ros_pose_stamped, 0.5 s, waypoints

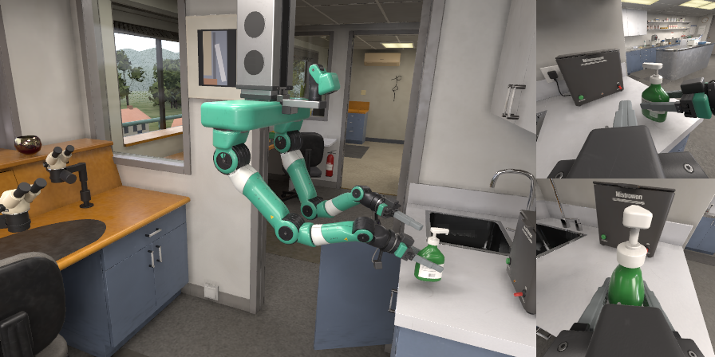R 646 -42 1021, 82 41 -41, 45 -89 1, 49. L 574 60 1087, 92 -34 -20, -35 -94 0, 0. Base. Camera 702 -1147 1559, -49 83 -28, 86 52 3
right_pose: {position: {x: 0.6460, y: -0.0424, z: 1.0206}, orientation: {x: -0.815, y: -0.196, z: -0.531, w: 0.125}}
right_gripper: {position: 0.0486}
left_pose: {position: {x: 0.5736, y: 0.0605, z: 1.0870}, orientation: {x: 0.762, y: -0.139, z: 0.623, w: 0.112}}
left_gripper: {position: 0.0000}
base: {forward: 0.0000, left: 0.0000, turn_left: 0.000}

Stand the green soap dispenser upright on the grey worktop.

right_pose: {position: {x: 0.6461, y: -0.0419, z: 1.0211}, orientation: {x: -0.815, y: -0.196, z: -0.531, w: 0.124}}
right_gripper: {position: 0.0386}
left_pose: {position: {x: 0.5735, y: 0.0609, z: 1.0872}, orientation: {x: 0.762, y: -0.140, z: 0.623, w: 0.112}}
left_gripper: {position: 0.0003}
base: {forward: 0.0095, left: -0.0020, turn_left: -0.039}
